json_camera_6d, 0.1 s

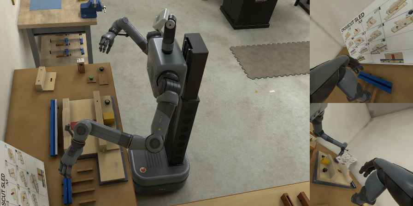R -328 -345 2016, -34 93 10, -25 2 -97, 62, tips 17 7 124, 27 86 125, 6 86 125, -13 40 67. L -413 313 1480, -10 71 70, 43 -60 67, 66, tips 16 -6 124, 27 -87 125, 6 -88 125, -16 -88 121. Base. Camera 1454, 8 -69 -72
{"right": {"position": [-0.328, -0.345, 2.016], "rotation": [0.906, 0.356, -0.227, -0.249, 0.015, -0.968], "gripper": 0.062, "thumb": [0.017, 0.007, 0.124], "index": [0.027, 0.086, 0.125], "middle": [0.006, 0.086, 0.125], "ring": [-0.013, 0.040, 0.067]}, "left": {"position": [-0.413, 0.313, 1.480], "rotation": [-0.899, -0.367, 0.240, 0.426, -0.603, 0.674], "gripper": 0.066, "thumb": [0.016, -0.006, 0.124], "index": [0.027, -0.087, 0.125], "middle": [0.006, -0.088, 0.125], "ring": [-0.016, -0.088, 0.121]}, "base": [0.000, 0.000, 0.000]}

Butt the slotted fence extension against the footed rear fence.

{"right": {"position": [-0.328, -0.346, 2.017], "rotation": [0.906, 0.355, -0.228, -0.249, 0.014, -0.968], "gripper": 0.062, "thumb": [0.017, 0.007, 0.124], "index": [0.027, 0.086, 0.125], "middle": [0.006, 0.086, 0.125], "ring": [-0.013, 0.040, 0.066]}, "left": {"position": [-0.414, 0.312, 1.481], "rotation": [-0.898, -0.367, 0.241, 0.427, -0.602, 0.675], "gripper": 0.065, "thumb": [0.016, -0.007, 0.124], "index": [0.027, -0.088, 0.125], "middle": [0.006, -0.089, 0.125], "ring": [-0.016, -0.088, 0.121]}, "base": [0.000, 0.000, -0.064]}
